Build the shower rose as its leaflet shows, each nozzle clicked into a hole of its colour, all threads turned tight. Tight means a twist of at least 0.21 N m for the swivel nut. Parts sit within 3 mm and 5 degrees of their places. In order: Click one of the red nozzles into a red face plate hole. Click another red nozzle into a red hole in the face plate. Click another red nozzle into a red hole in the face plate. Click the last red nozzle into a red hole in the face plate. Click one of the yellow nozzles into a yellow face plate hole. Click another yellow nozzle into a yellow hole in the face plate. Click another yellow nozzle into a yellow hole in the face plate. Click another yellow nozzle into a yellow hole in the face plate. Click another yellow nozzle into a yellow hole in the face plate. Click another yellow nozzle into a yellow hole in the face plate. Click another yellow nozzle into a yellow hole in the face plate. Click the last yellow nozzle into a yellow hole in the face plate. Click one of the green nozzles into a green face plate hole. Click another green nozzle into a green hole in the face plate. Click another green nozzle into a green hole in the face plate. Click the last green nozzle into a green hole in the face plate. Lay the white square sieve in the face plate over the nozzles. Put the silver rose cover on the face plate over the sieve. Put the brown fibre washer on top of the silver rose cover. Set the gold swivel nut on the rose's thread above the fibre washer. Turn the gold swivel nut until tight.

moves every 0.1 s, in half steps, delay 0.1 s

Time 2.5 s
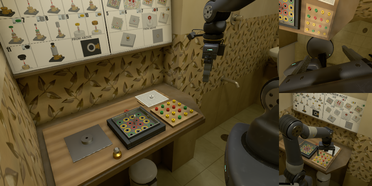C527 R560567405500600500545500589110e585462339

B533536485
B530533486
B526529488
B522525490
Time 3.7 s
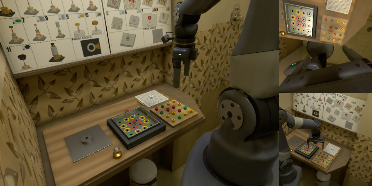C527 R537567398500600500550500586110e558462330

R485516516500500500460
R469534534500500500460
R458548546500502500460
R453554552500502500460
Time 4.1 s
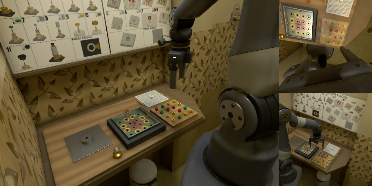C527 R532573404500600500551500586088e554464341

R454560553500500500460
R457564550500500500460
R459566544500502500460
R461570543501502501460
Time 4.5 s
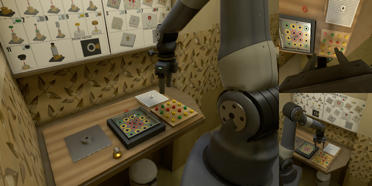C527 R522587415500600500551500586052e545470360

R466576537
R473578529
R484570518500500500500
R493554507
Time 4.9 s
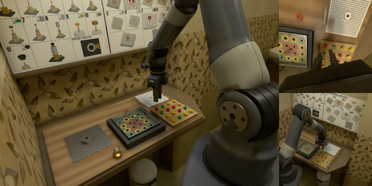C527 R516604422500600499552500586021e537479374

R497530503
hold
hold
hold
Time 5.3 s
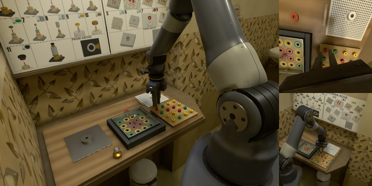C527 R515608422500600500552500586021e536481377

hold
hold
hold
R503498500
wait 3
R500518497
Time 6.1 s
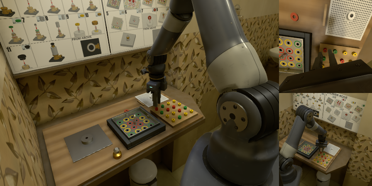C527 R516608422500600500552500586021e536481377

R500534497
R500532497
R500520497
R501510499
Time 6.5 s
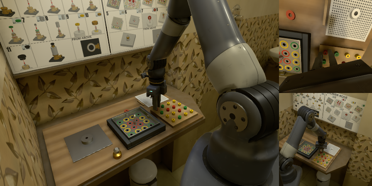C527 R515614422500600500552500586021e535485381

hold
hold
R501498499500502500479
hold
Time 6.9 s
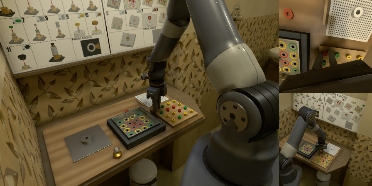C527 R516615422500600500552500585021e534485381

hold
hold
hold
hold
R500472500
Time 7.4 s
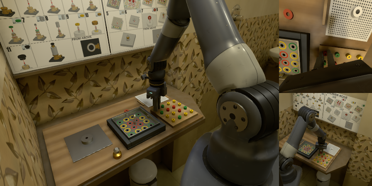C527 R516615422500600500553500585013e535485381

R497444497
R482428484
R463432466
R443450450
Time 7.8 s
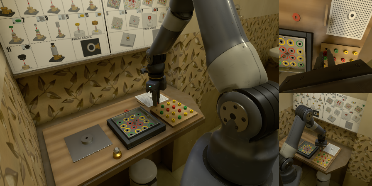C527 R513603420500600500553500585013e536477371

R432472438
R426488432
R425496434
R425504434
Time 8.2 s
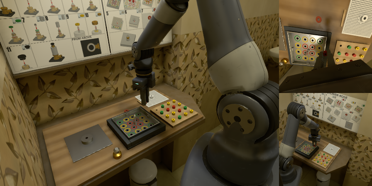C527 R497597406501600500552500585013e530475362

R431512436
R454530458
R478542480
R494530495
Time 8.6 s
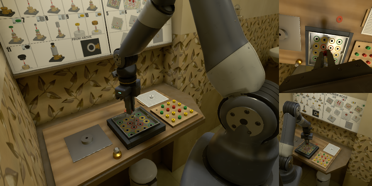C527 R485602395501600500552500585013e522478361

hold
R503500500
hold
R503502500
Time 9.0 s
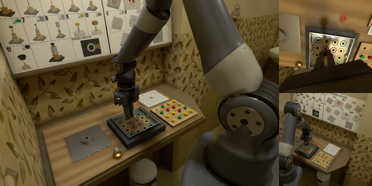C527 R484605395500600500552500585013e521478361

R501514499
R503528497
R501530499
R503528500
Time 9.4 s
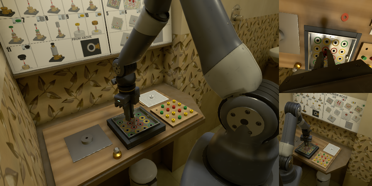C527 R485609394500600500553500585013e519481363

R501526501
R501528499
R501516499
R501502499
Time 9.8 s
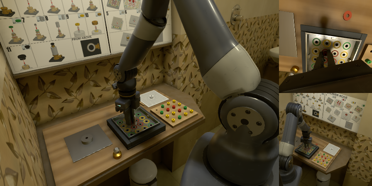C527 R484612395500600500553500585014e517482365

hold
R501500499
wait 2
R501500499500498500510
R501500499500498500508
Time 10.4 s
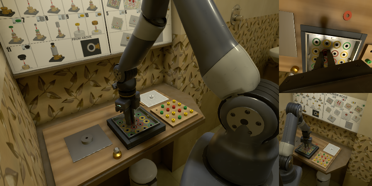C527 R484612395500600500552500585013e518482365

R501500499500500500500
hold
R501476501
R501434501
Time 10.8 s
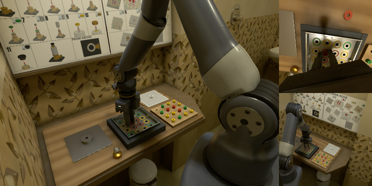C527 R485612394500600500552500585023e518481364

R516416509
R542432522
R562456536
R577480543
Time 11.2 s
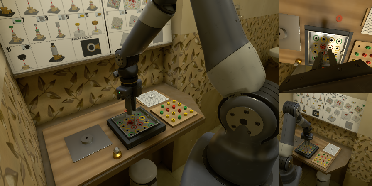C527 R490597398500600500552500585021e530473359

R583496546
R584500547
R584502547
R583508546
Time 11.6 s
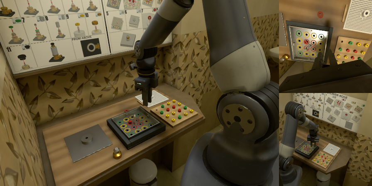C527 R508596408500600500552500585021e538472363

R581520545
R575534542
R561544534
R536550520
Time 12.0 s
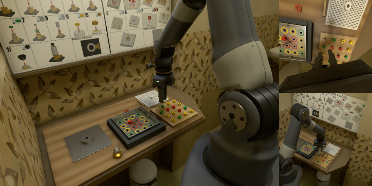C527 R525601417500600500552500585021e544476371

R517542508
hold
R501502499
hold
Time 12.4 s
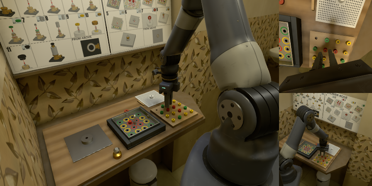C527 R529608419500600500552500585021e543479376

hold
R500518500
R500534500
R500532500
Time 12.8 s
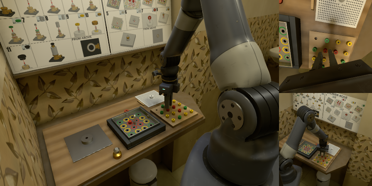C527 R529612419500600500552500585021e542481379

R500520500
hold
R499502499
R500500497500500500479
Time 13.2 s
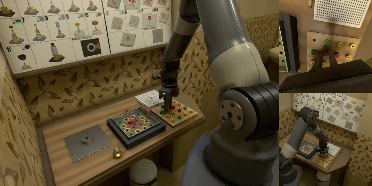C527 R529615419500600500552500585021e542482380

R501500499
hold
hold
hold
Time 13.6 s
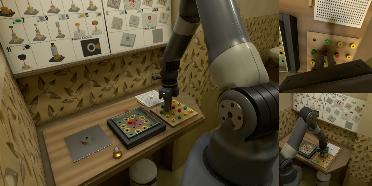C527 R529615419500600500552500585013e542482381

hold
R500472500
R496446496
R478440480
R457454464
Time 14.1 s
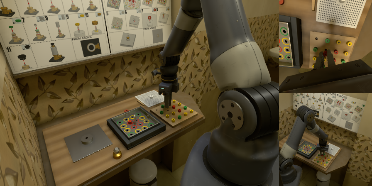C527 R527606418500600500552500585013e543477373

R441472452
R432490443
R429498441
R431500442
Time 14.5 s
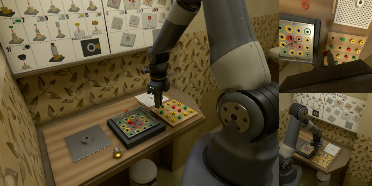C527 R512602406501600500552499585013e536474365

R431500442
R434500445
R444508454
R460514466
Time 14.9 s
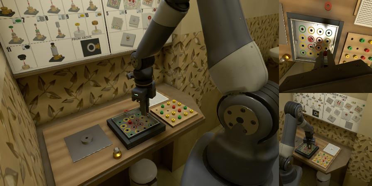C527 R498603395501600500552500585013e529474360

R479512484
R494504495
hold
hold
R503516500
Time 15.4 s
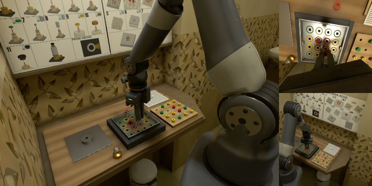C527 R495605392500600500552500585013e527475360

R503530500
R501532501
R501526501
R501526501
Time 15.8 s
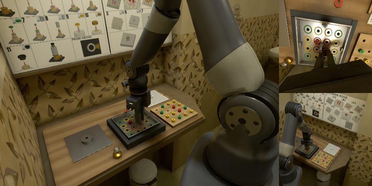C527 R495610392500600500552500585013e524478364

R501528499
R501518499
R501502499
R501500499
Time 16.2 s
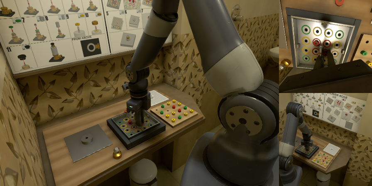C527 R495612393500600500552500585014e523479364

hold
hold
R503498500500500500510
R503498500500500500508
hold
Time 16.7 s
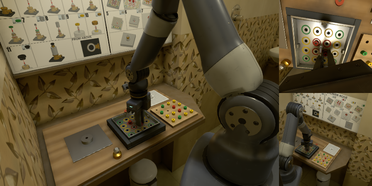C527 R496612392500600500552500585023e523479364

hold
R500484500
R500456500
R519452515500506500500
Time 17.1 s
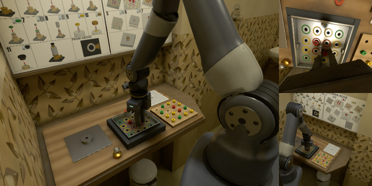C527 R496610393500600500552500585021e525477362

R554474542500516500500
R578494560500524500500
R585500564500526500500
R584502566500524500500
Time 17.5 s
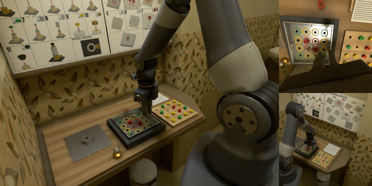C527 R508605402500600500563500578021e535475366

R584500566500524500500
R585500564501526499500
R584500566501526499500
R575508558500522497500
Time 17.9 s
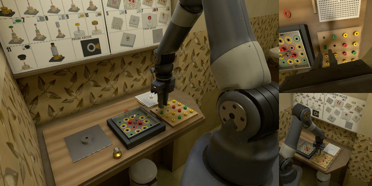C527 R526605416499600500577500564021e544477373

R557518544500518497500
R535520527501512499500
R515510511
hold
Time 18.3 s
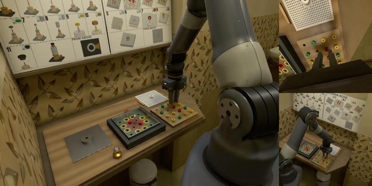C527 R537608425500600500584500555021e548480379

hold
hold
hold
R499516499
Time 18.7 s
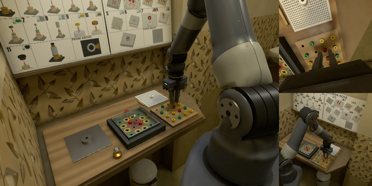C527 R537608425500600500584500555021e548480379

R499532499
R500532500
R501520499
R501510499
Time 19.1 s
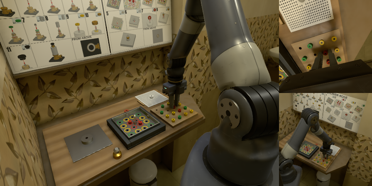C527 R537614425500600500583500555021e547483383

hold
hold
R500498500500500500479
hold
hold
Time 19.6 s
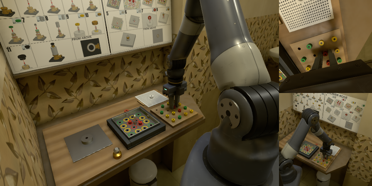C527 R537615425501600500583500555016e546483383

hold
hold
hold
R500472497
R497444497
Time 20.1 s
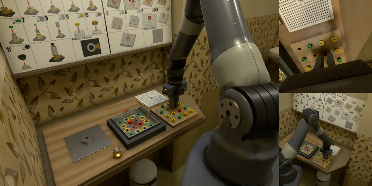C527 R537614425501600500583500555013e547482381

R481432485500504500500
R462434471500508500500
R444450454500510500500
R431470445499510501500
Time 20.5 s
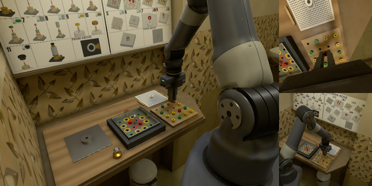C527 R531600420501600500586499552013e545474369

R425486442499510501500
R424496441500512500500
R422498440500512500500
R425500440499510501500
